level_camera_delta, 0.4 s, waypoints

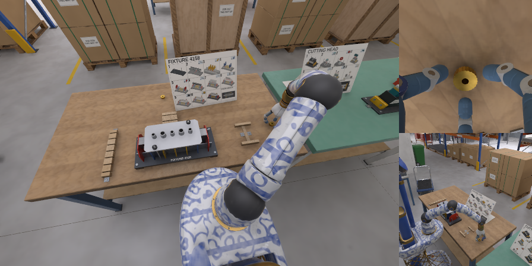R 433 687 528, -1 100 0, -70 -1 -71, 46, tips 0 -31 146, 27 16 147, -27 15 147. Base. Camera 713, 0 83 55, 100 0 0

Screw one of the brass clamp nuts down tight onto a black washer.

R500511500500500500501i500500500m500500500
